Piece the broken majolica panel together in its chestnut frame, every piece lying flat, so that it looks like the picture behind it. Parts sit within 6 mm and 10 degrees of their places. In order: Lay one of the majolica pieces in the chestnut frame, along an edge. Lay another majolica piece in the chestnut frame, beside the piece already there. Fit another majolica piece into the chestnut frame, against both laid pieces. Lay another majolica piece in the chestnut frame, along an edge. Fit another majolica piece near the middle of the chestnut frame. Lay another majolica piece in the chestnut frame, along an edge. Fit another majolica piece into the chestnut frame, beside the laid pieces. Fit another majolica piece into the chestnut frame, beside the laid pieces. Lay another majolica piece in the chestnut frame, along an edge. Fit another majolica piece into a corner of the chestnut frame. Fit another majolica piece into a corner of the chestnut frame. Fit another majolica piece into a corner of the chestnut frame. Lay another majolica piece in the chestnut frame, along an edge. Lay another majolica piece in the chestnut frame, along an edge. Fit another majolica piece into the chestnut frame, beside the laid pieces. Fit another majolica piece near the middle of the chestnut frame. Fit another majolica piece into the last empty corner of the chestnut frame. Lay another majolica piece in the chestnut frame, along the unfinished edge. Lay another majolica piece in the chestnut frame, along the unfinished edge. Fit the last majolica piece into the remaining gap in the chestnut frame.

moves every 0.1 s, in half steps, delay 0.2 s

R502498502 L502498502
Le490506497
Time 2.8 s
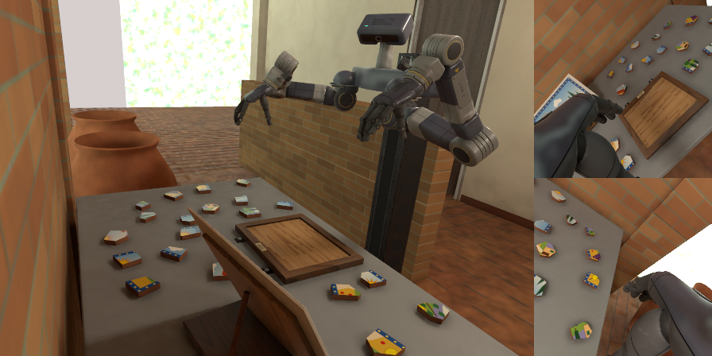C519 R493559578500600500403500474096t515488623i521606624m504606625r487607622l472604602e514533660 L575544470500600500597500526096t515512623i521394624m504394625r487393622l472396602e646551492

Le477516493
Le469522491
L492494511500496500500
L480486523500486500500
R501500504 L462476539498474500500e487468490
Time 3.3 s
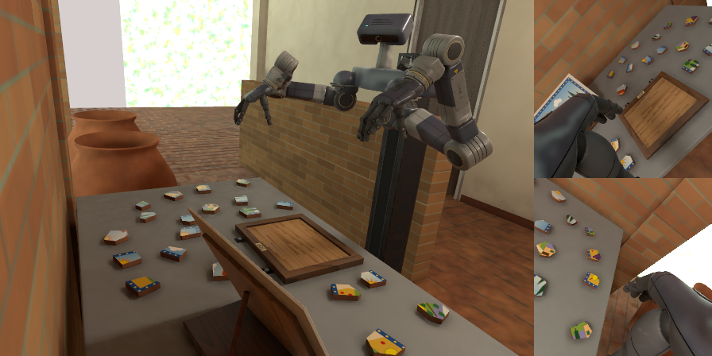C519 R493559577500600500403500474096t515488623i521606624m504606625r487607622l472604602e514533659 L574544471500600501596500527096t515512623i521394624m504394625r487393622l472396602e641554491

L441464558498462500500e493430491
Re500494498 L429458569500454500500e489400492
L427460570500452500500e469394493
L439468560500458502500e445424492
L455474542500470502500e440452493
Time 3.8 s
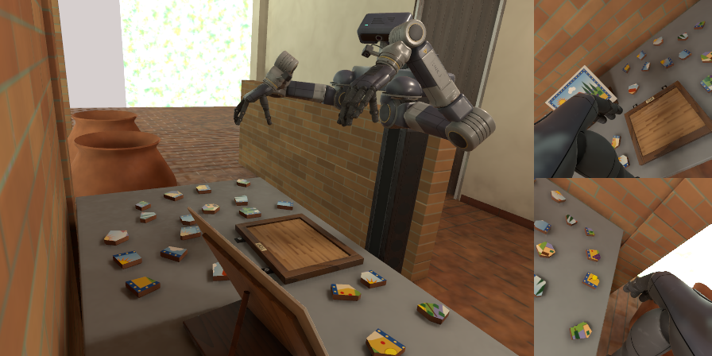C519 R493559578500600500403500474096t515488623i521606624m504606625r487607622l472604602e514532660 L560536483501600500583500556096t515512623i521394624m504394625r487393622l472396602e639540489

L476484525502482502500e456478496
L492492511e478496497
hold
hold
hold
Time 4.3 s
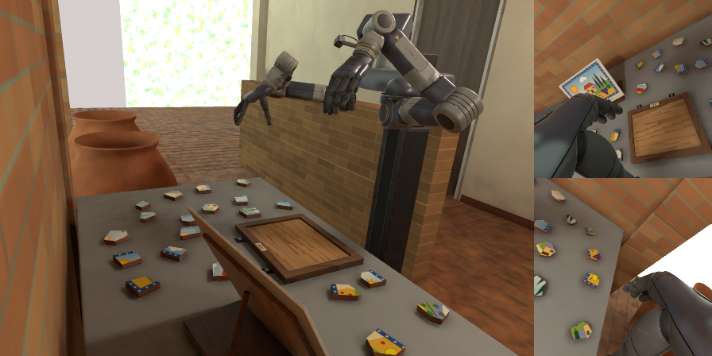C519 R493559577500600500403500474096t515488623i521606624m504606625r487607622l472604602e514532659 L551531491500600500570500571096t515512623i521394624m504394625r487393622l472396602e627528488

hold
hold
L503498505
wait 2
L501498504
hold
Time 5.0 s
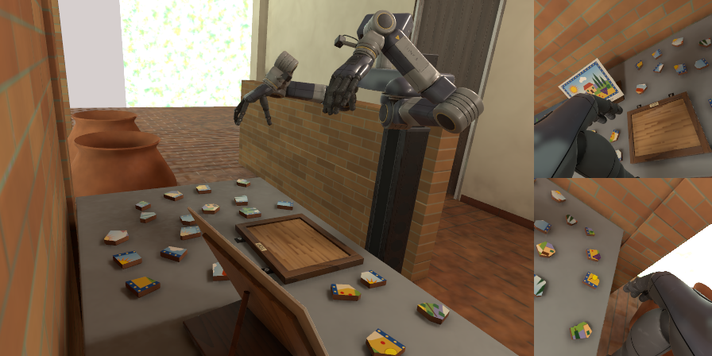C519 R493559578500600500403500474096t515488623i521606624m504606625r487607622l472604602e514532660 L551531491500600500571500571096t515512623i521394624m504394625r487393622l472396602e628528488

R502498502 L501496504
R502490502e500496498 L502488502e496490499
R502474502e500480498 L502474502e496474499
R502460502e500464500 L502460502e498460500
R503450505e500454498 L501450504e496452499
R503444505e500450498 L501444504e494448501
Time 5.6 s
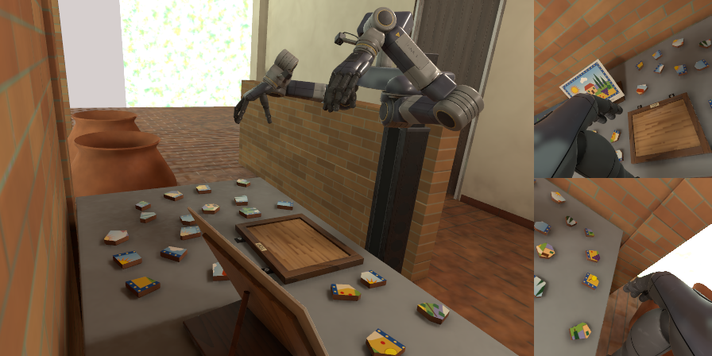C519 R492556577500600500403500474096t515488623i521606624m504606625r487607622l472604602e514530659 L551529491500600500571500571096t515512623i521394624m504394625r487393622l472396602e627526488

R502446502e500452498 L502446502e494450501
R502454502e500458498 L502452502e496456499
R502458502e500460500 L502456502e498458500
R502464502e500462500 L502464502e500462500
R502478502e500472502 L504478503e502472498
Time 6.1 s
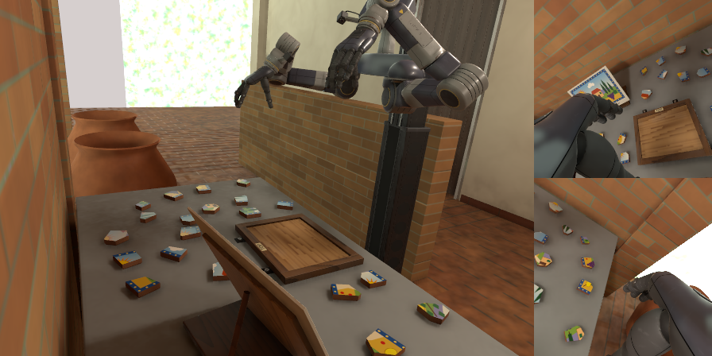C519 R493541578500600500403500474096t515488623i521606624m504606625r487607622l472604602e514515659 L551513491500600500571500571096t515512623i521394624m504394625r487393622l472396602e627510488

hold
hold
hold
hold
R501496504
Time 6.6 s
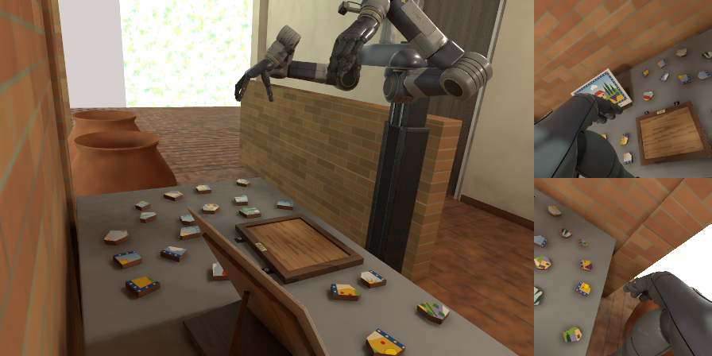C519 R493538577500600500403500474096t515488623i521606624m504606625r487607622l472604602e514511659 L551510491500600500571500571096t515512623i521394624m504394625r487393622l472396602e628507488

B500501500
B502505500
L502498502 B505512500
B507519501
B509526501
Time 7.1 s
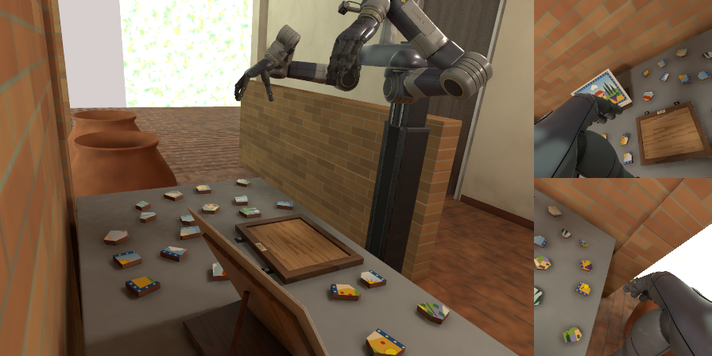C519 R493537577500600500403500474096t515488623i521606624m504606625r487607622l472604602e514511657 L551509491500600500571501571096t515512623i521394624m504394625r487393622l472396602e627507485

B511532501
B514537501
B515542502
B517547502
B519551502
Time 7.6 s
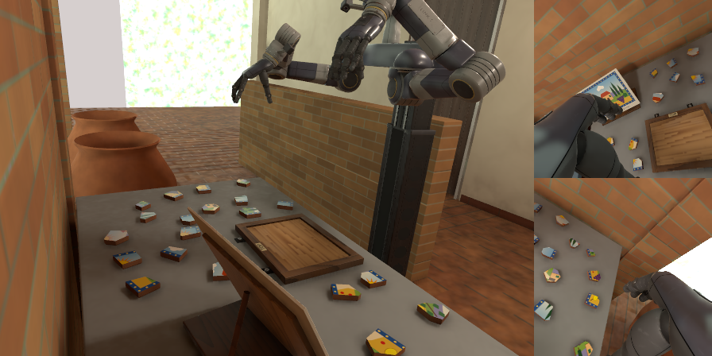C519 R491538558500600500404500474096t515488623i521606624m504606625r487607622l472604602e512511637 L550510472500600500570500571096t515512623i521394624m504394625r487393622l472396602e626507466

B520555502
B521558502
B522561502
B522562502
B522563502
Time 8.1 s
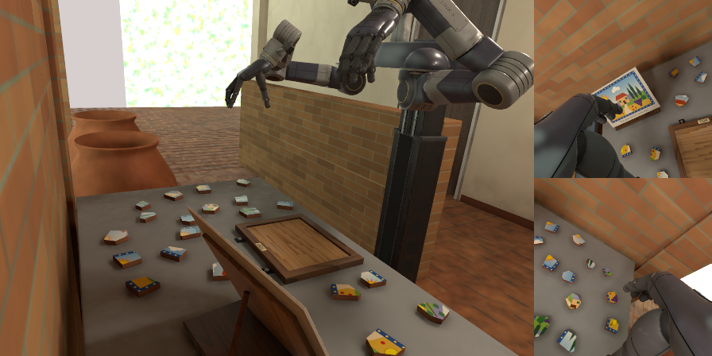C519 R489538525500600500404500473096t515488623i521606624m504606625r487607622l472604602e509511603 L548510440500600500570500572096t515512623i521394624m504394625r487393622l472396602e625507433

B523563503
B523563503
B522562502
B522560502
B521557502
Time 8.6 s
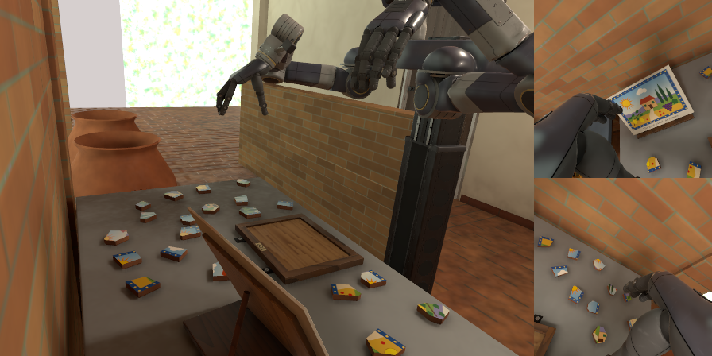C519 R487538487500600500404500472096t515488623i521606624m504606625r487607622l472604602e506511566 L547510402500600500569500572096t515512623i521394624m504394625r487393622l472396602e623507396

B520554502
B518550502
B516545502
B514540501
B513535501
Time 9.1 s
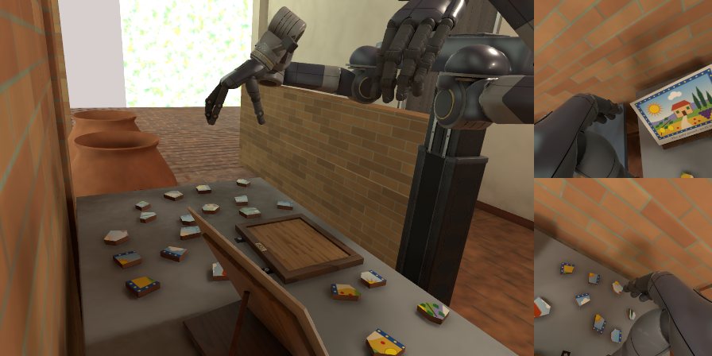C519 R485538457500600500404500471096t515488623i521606624m504606625r487607622l472604602e504511540 L546510372500600500569500573096t515512623i521394624m504394625r487393622l472396602e622507371

B511530501
B508523501
B506517501
B504510501
hold
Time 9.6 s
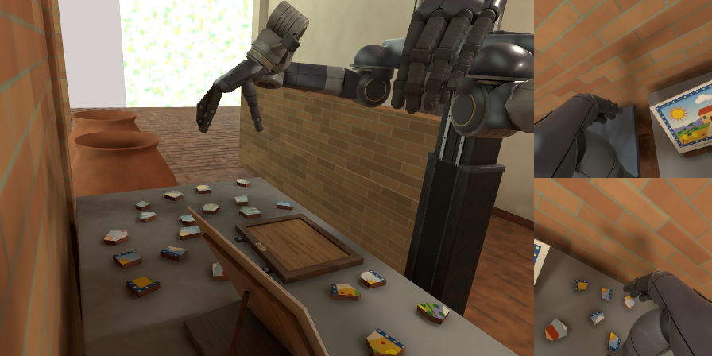C519 R484538435500600500404500471096t515488623i521606624m504606625r487607622l472604602e503511518 L545510351500600500568500573096t515512623i521394624m504394625r487393622l472396602e622507350

hold
hold
hold
hold
hold
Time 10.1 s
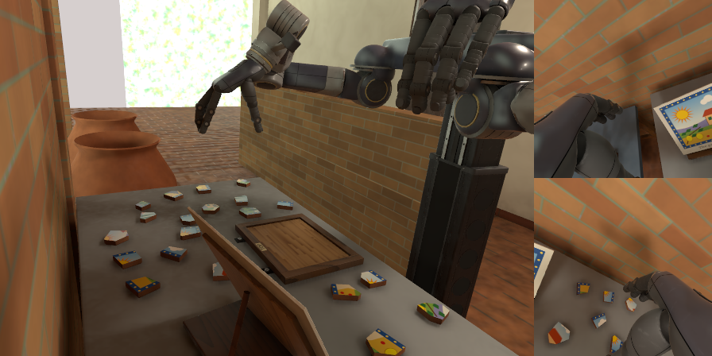C519 R484538435500600500404500471096t515488623i521606624m504606625r487607622l472604602e503511517 L545509351500600500568500573096t515512623i521394624m504394625r487393622l472396602e622507349

hold
hold
hold
Rm500498500
Ri498500500m500481499r500489501l500498501
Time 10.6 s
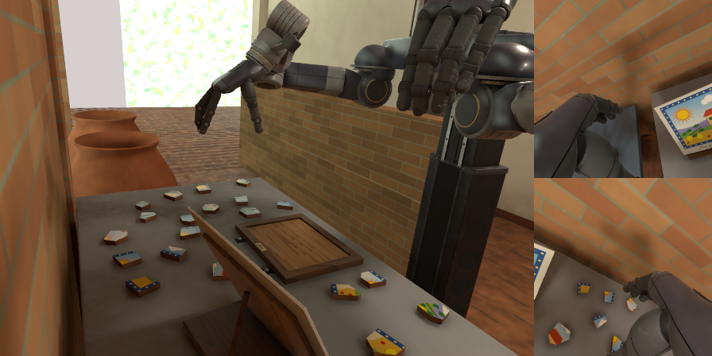C519 R484538434500600500404500471096t515488623i521606624m504606625r487607622l472604602e503511517 L545510350500600500568500573096t515512623i521394624m504394625r487393622l472396602e622507349

Ri496500500m500456485r500458494l502476507
Ri495500500m502444462r502436467l506446496
Ri496500500m502457456r503447447l507438468 L502498502
Rm502480467r502475452l504460454
Rm501495486l502487464
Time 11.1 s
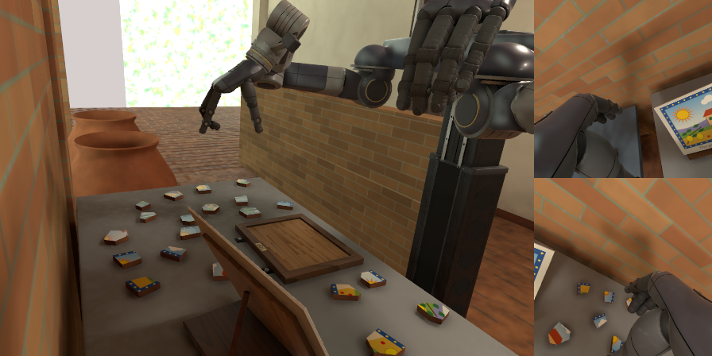C519 R484538434500600500404500471077t515488623i517605624m505554601r488552605l476565606e503511517 L545510350500600500568500573096t515512623i521394624m504394625r487393622l472396602e622507349

Rm500499493
Rt500501500i500497501m500500495r500500498l501501494
R493500517500498500500t500509501i500486501
R482504540500494500500t500512501i500484501
R466510568500490500500t500515501i500487500
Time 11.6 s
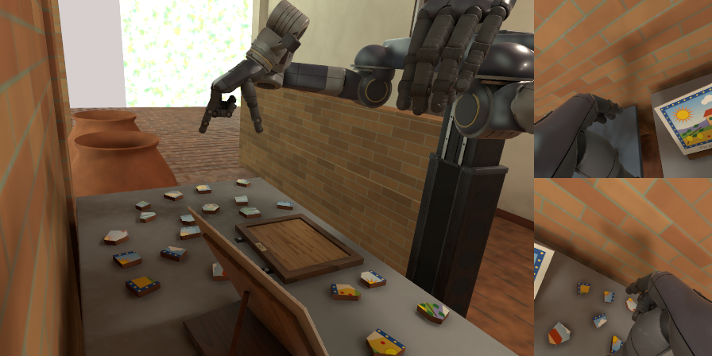C519 R484538434500600500404500471070t515489623i515604624m506543575r490540567l479539562e503512518 L545510350500600500568500573096t515512623i521394624m504394625r487393622l472396602e622507349

R454518592500486500500t500512500e504528596
R446526605498484500500t500506501i500493501r500500499l500500499e513538607
R443534611498482500500t500516500i500481499m500500498r500500497l500500497e523548606
R443542611500482500500t500507500i500493500m501500500r500500499l500500499e532554600
R446548607500484500500t501516499i501489499m500500498r500501498l501500498e538552588
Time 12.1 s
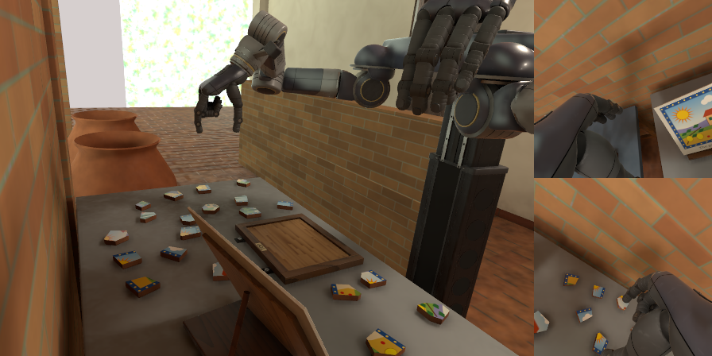C519 R472543456500600500409500460044t515506625i515585626m506543574r490540566l479539560e505521543 L545510350500600500568500573096t515512623i521394624m504394625r487393622l472396602e622507349

R446554605500484500500t500494500i500511501m500500501r500500502l500500501e543552579
R446562605500484500500e545556565
R447566601500484500500i499510500r500500502e545554553
R449570598500484502500m500500501e542548543
R452572596500484502500e538544532
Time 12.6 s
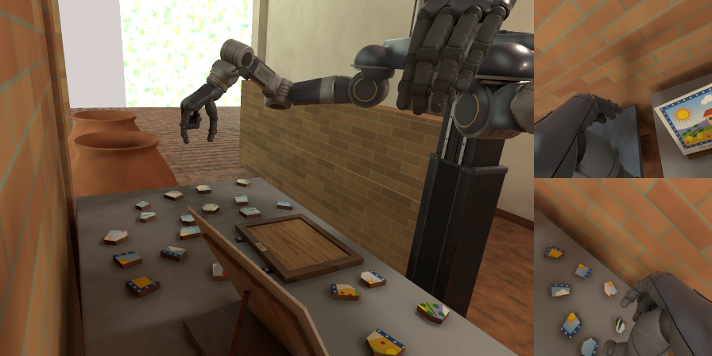C519 R456558485501600500416500446039t515510625i515584626m506543574r490540566l478539559e517536564 L545510350500600500568500573096t515512623i521394624m504394625r487393622l472396602e622507349

R452576594500486500500e532542519
R452582590500486500500e523540507
R455584588502486502500e516534500
R457586587502486502500e509530493
R457588585500486502500e498524484
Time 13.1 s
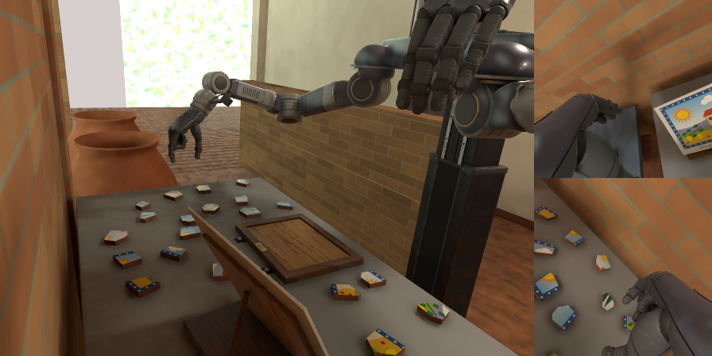C519 R444577508501600499424500435042t515508625i515585625m506543574r490540566l478540559e524545569 L545510350500600500568500573096t515512623i521394624m504394625r487393622l472396602e622507349

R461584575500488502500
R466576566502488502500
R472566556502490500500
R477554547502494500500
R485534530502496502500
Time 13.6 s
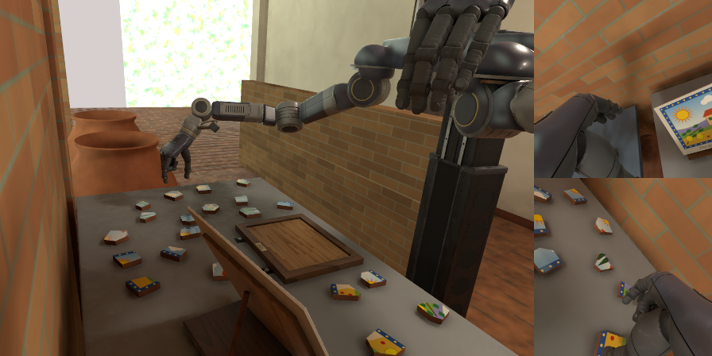C519 R432601530500600499432500426042t515508625i515585625m506543574r490540566l478540559e523551564 L545510350500600500568500573096t515512623i521394624m504394625r487393622l472396602e622507349

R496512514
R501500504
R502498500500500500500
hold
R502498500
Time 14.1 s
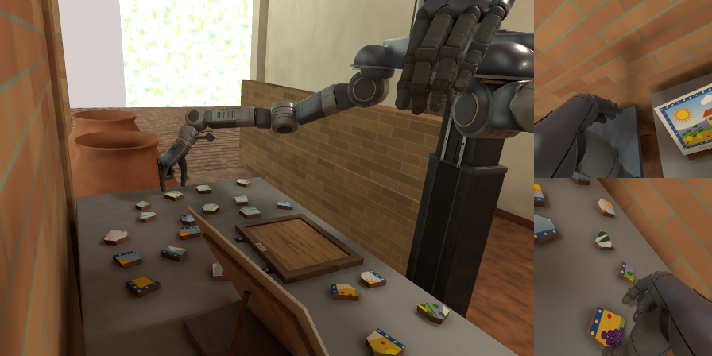C519 R428609537500600500435500424042t515508625i515585625m506543574r490540566l478540559e519551559 L545510350500600500568500573096t515512623i521394624m504394625r487393622l472396602e622507349

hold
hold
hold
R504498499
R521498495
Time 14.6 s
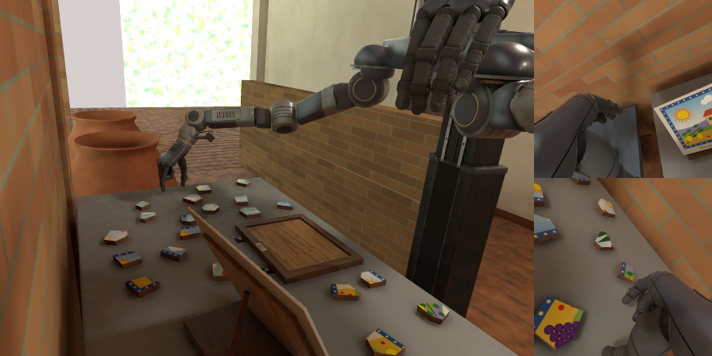C519 R428609537500600500435500424042t515508625i515585625m506543574r490540566l478540559e519550559 L545510350500600500568500573096t515512623i521394624m504394625r487393622l472396602e622507349

R540500488
R562500479e554532544
R574498474
R566498479
R545498484500498500500
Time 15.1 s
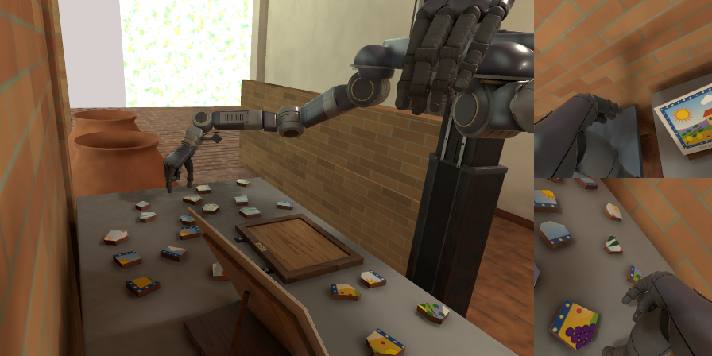C519 R436609534500600500435500424042t515508625i515585625m506543574r490540566l478540559e527556565 L545510350500600500568500573096t515512623i521394624m504394625r487393622l472396602e622507349

R522498491
hold
hold
hold
hold
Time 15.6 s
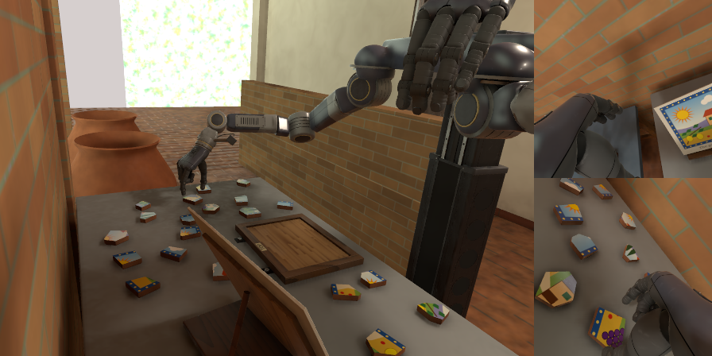C519 R446609530500600500436500424042t515508625i515585625m506543574r490540566l478540559e536560570 L545510350500600500568500573096t515512623i521394624m504394625r487393622l472396602e622507349

hold
hold
R504498503
hold
hold
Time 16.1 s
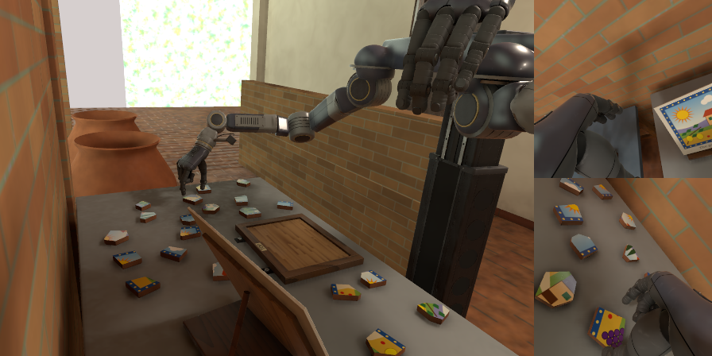C519 R446609530500600500436500423042t515508625i515585625m506543574r490540566l478540559e536560570 L545510350500600500568500573096t515512623i521394624m504394625r487393622l472396602e622507349

hold
R502510500t500504500i500495500
R502520500
R502522500i500495500
R500518500t500503500i500495500
R500516500i500495500
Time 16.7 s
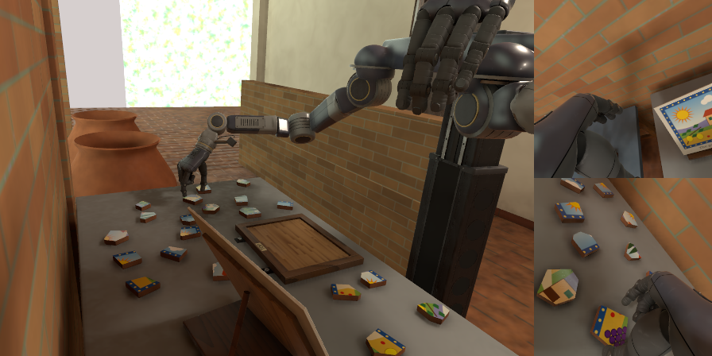C519 R446612530500600500436500423036t515511625i515581625m506543574r490540566l478540559e536562569 L545510350500600500568500573096t515512623i521394624m504394625r487393622l472396602e622507349

R502514500t500503500i500495500
R502512500t500503500i500495500
R502508500t500504500i500495500
Rt500504500i500495500
Rt500501500i500499500
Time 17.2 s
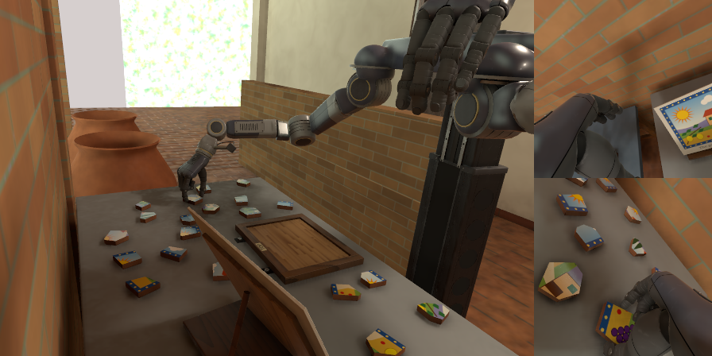C519 R446616530500600500436500423030t515515625i515575625m506543574r490540566l478540559e536563568 L545510350500600500568500573096t515512623i521394624m504394625r487393622l472396602e622507349

Rt501506499i501494499m500500499r500500499l501500499
Rt501512498i502488498m500500497r500500497l501500497
Rt501515498i502485497
R502496500m500500497r500500497
R506478499t500515498i501484497m500500497r500500497l501500498
R515458494500496500500m500500497l501501498e502486514
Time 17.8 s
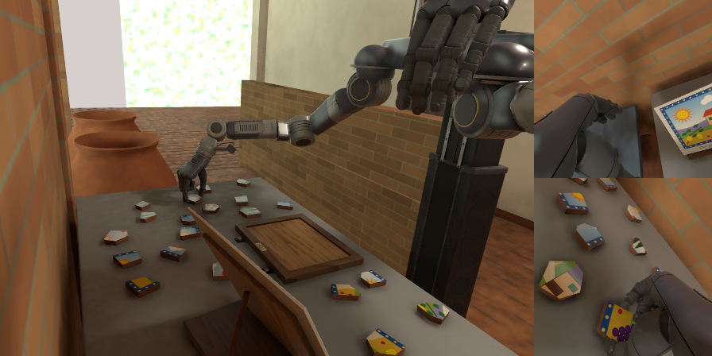C519 R446616530500600500436500423027t515517625i516573625m506543571r490540563l479540557e536563568 L545510350500600500568500573096t515512623i521394624m504394625r487393622l472396602e622507349

R548454475500482500500m500500497r500500497l500501498e519492521
R586460454498470500500t501515497m500500497r500500497l500500498e537508522
R605468443498466500500e544516519
R610470439500464500500m500500497r500501497l500501498e540516514
R612476438500462498500e537516509
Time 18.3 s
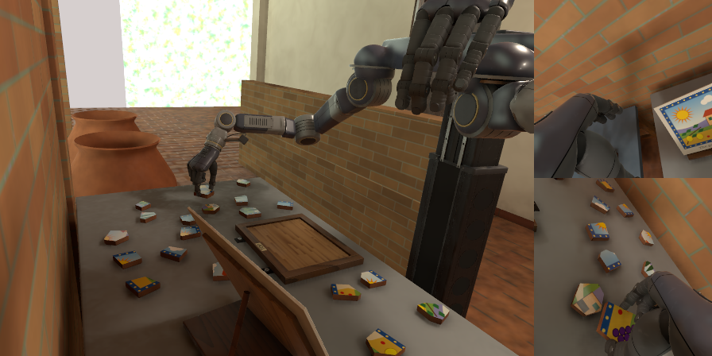C519 R462606522499600500451500413027t515517624i515573626m506544567r490540559l479540554e544564573 L545510350500600500568500573096t515512623i521394624m504394625r487393622l472396602e622507349

R612484440500462498500e534514505
R612492440498462498500m500501498r500501499l500501498e532516501
R612496438498462498500e529518498
R614502438500462498500e525518496
R614508438500462498500t502515498m500501499r499501499e521518493
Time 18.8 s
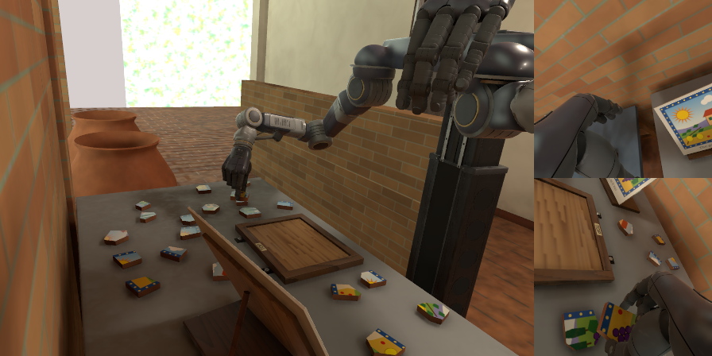C519 R492602505499600500484500401027t515517624i515573626m506544563r490541557l478542551e554568575 L545510350500600500568500573096t515512623i521394624m504394625r487393622l472396602e622507349

R612512438498462500500e518516490
R610514439498462500500e514516488
R603514444500464498500
R594514449500468498500
R575512460498476500500
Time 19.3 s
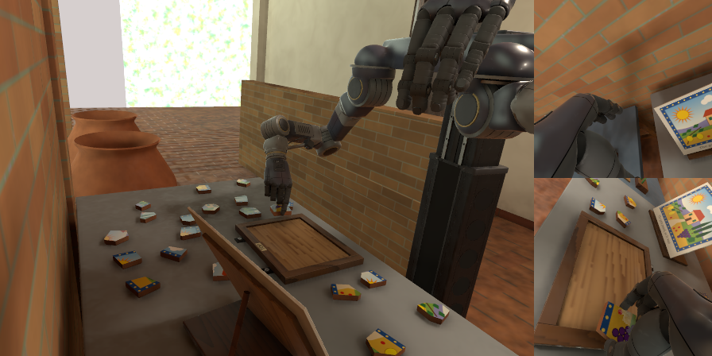C519 R522605488500600500520500402028t516516624i515573626m506545563r490542556l478542551e559573572 L545510350500600500568500573096t515512623i521394624m504394625r487393622l472396602e622507349

R550510475498484500500
R526504488500492498500
R508500497
hold
hold
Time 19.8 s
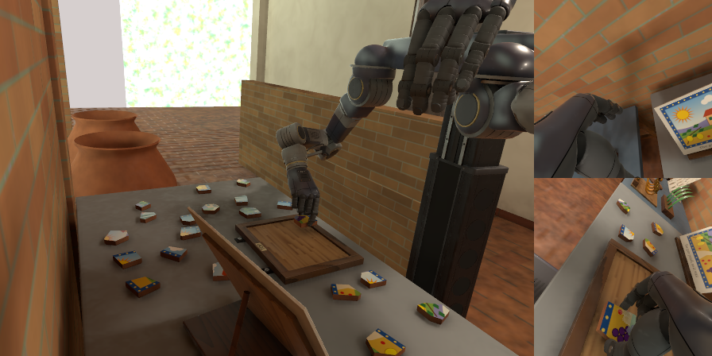C519 R534607481500600500533500405028t516516624i515573626m506545563r490542556l478542551e558574570 L545510350500600500568500573096t515512623i521394624m504394625r487393622l472396602e622507349

hold
hold
R502500502
hold
R500500502
Rt500516498r500501500
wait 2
R502510500500498502500
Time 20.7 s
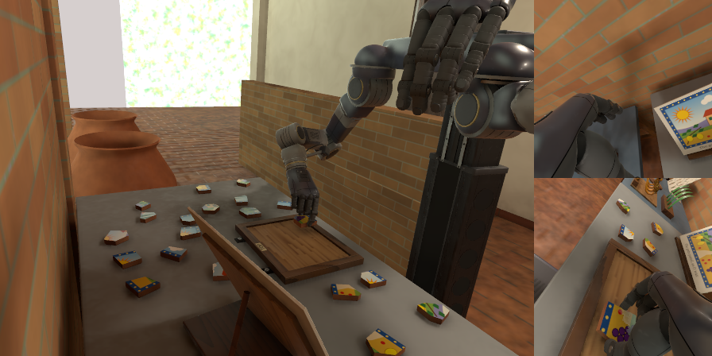C519 R534608482500600500532500405028t515516625i515573626m506545563r490542556l478542551e558574570 L545510350500600500568500573096t515512623i521394624m504394625r487393622l472396602e622507349

R502518500500496502500
R500520502
R502518502
R504512503
R504508503
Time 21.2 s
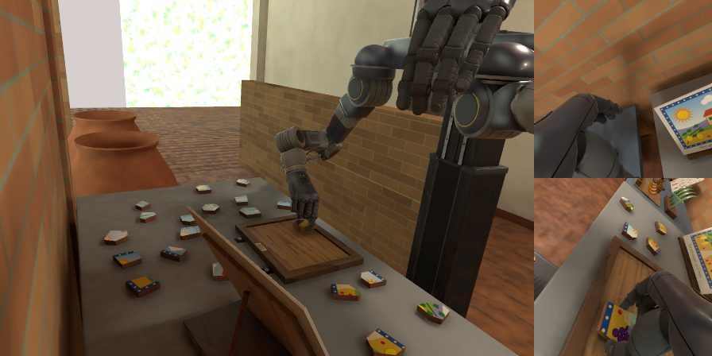C519 R534611482500600500534500406028t515517625i515573626m506545563r490543556l478542551e559575570 L545510350500600500568500573096t515512623i521394624m504394625r487393622l472396602e622507349

R506504503
hold
R504502503
hold
R504500503500498500500
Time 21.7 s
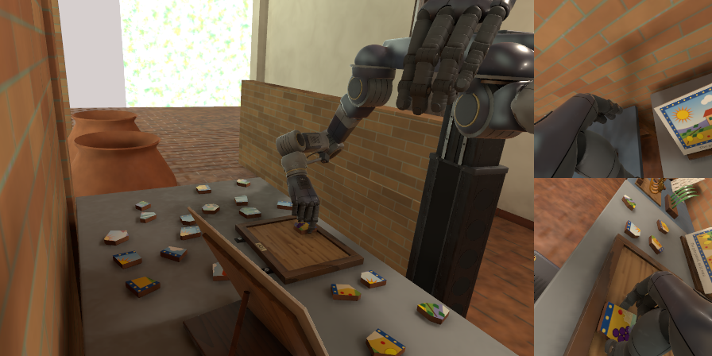C519 R534613482500600500534500406028t515517625i515573626m506545563r490543556l478542551e561575570 L545510350500600500568500573096t515512623i521394624m504394625r487393622l472396602e622507349

hold
R502502502t501512498i501488497
R500502502500500498500t500504500i500496500
Rt500499500i500501500
R502500502t500498500i500502500
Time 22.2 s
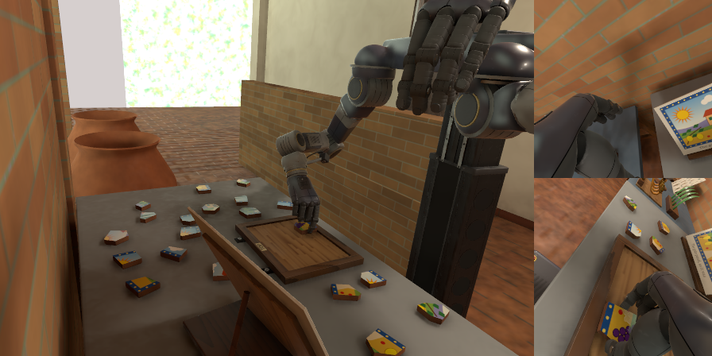C519 R535613482500600500535500406028t514516625i515573625m506545563r490543556l478542551e561575571 L545510350500600500568500573096t515512623i521394624m504394625r487393622l472396602e622507349

R502496502t500497500i500503500
R502488502t500496500i500504500
R500480502500502502500t501490500i501512500m500499505r500499502l500498504
R493472505500508502500t501490500i501513500m500498507r500498506l500499503
R484468512500518500500t500493500m500499508r500499504l501498506
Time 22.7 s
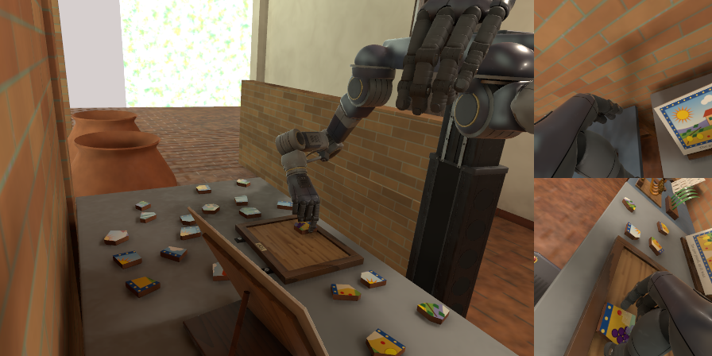C519 R534611482500600500534500406036t514511625i514579626m506545563r490543556l478542551e560574571 L545510350500600500568500573096t515512623i521394624m504394625r487393622l472396602e622507349

R464474527500540500500m500500506r500499503l501499503
R446484539498560500500m500500505r500500502
R437490545498570500500l500500502
R435492545500572500500r500500502
R433498547502574500500r500500502
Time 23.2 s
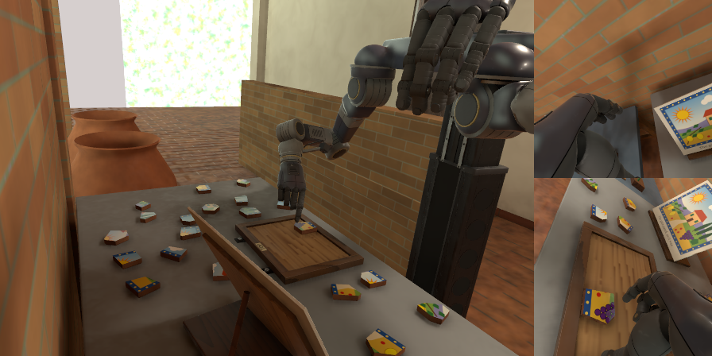C519 R523605490500600499492499400048t514504625i515589626m506544574r490541562l478540556e570575573 L545510350500600500568500573096t515512623i521394624m504394625r487393622l472396602e622507349

R433504547502574500500r500500502l500500502e526498504
R433508547500574500500r500500502e507482521
R435512547500572502500e497480522
R437512545500570502500e499504496
R442512538500564502500r500499501l501499501
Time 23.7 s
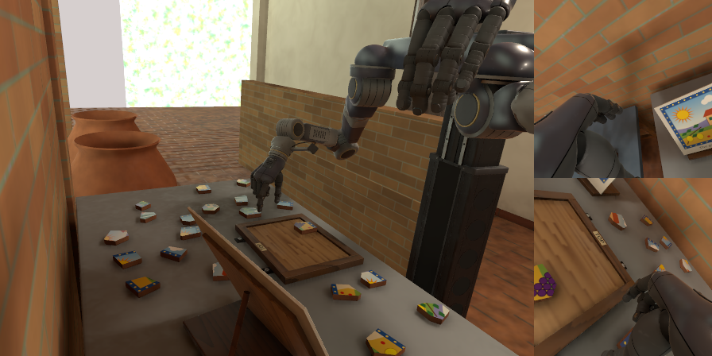C519 R504606502501600500429500429048t514504625i515589626m506543574r490541565l478540559e575573575 L545510350500600500568500573096t515512623i521394624m504394625r487393622l472396602e622507349

R457512528502548500500
R475508519502530500500
R489504508502514502500
R497500504
R502500502500500500500
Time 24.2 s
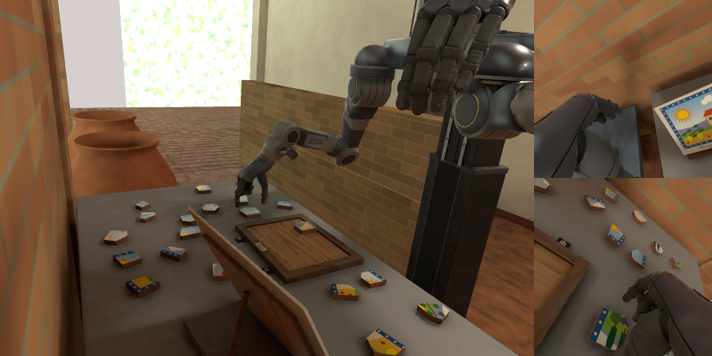C519 R494609509500600500408500462048t514504625i515589626m506543574r490540566l479539560e575579569 L545510350500600500568500573096t515512623i521394624m504394625r487393622l472396602e622507349

hold
hold
R502508500t501502500i500497500e499494506
R502518502t501503500i500496500e500490512
R501522504e500488514
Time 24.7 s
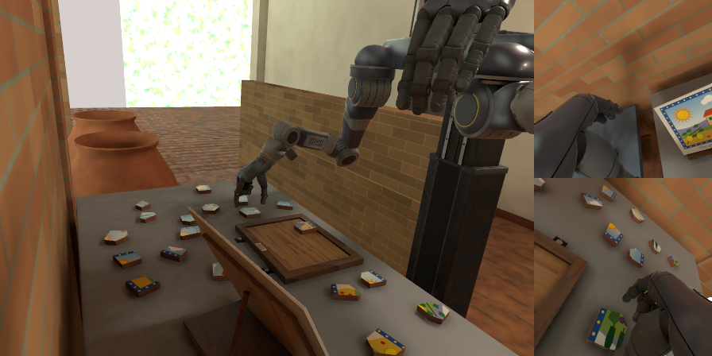C519 R494610509500600500408500462047t515504625i515589626m506543574r490540566l479539560e575579569 L545510350500600500568500573096t515512623i521394624m504394625r487393622l472396602e622507349

R499520504t500503500i500496500e498488514
R500518502t500503500i500496500e496488512
R502514500i500496500e496488512
R502512500t500503500i500496500e494488513
R502508502t500503500i500496500e492490513
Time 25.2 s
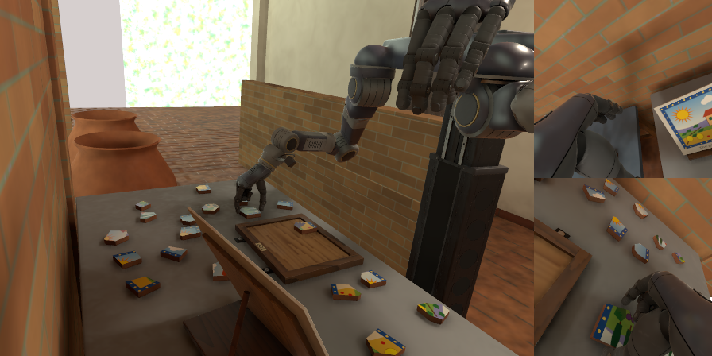C519 R494615509500600500408500462040t515508625i515582626m506544574r490540566l479539560e575575573 L545510350500600500568500573096t515512623i521394624m504394625r487393622l472396602e622507349

R502504502i500495500e495494507
Rt500503500i500495500e498498502
R502500500t500503500i500495500
Rt500499500i500499500
Rt500505499i500494499r500500499l500500499
R502494500t501511499i501489498m500500497r500500497l501500497
